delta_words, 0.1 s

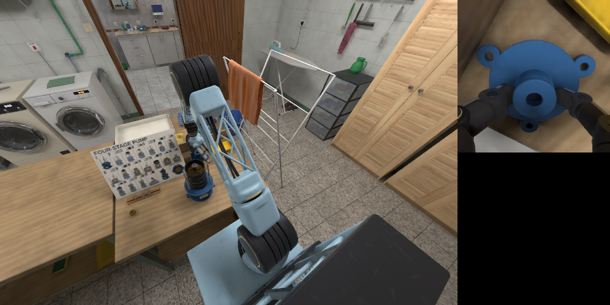R -223 794 729, 0 100 -1, 87 -1 -50, 40, tips 0 -32 176, 30 117 163, 0 32 178, -30 117 163. Base. Camera 1632, 0 73 68, 100 0 0

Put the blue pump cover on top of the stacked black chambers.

R right 1 up 6 away 1 tipaway 0 close 15t500520493i500492506m500466487r500492505 B500500500
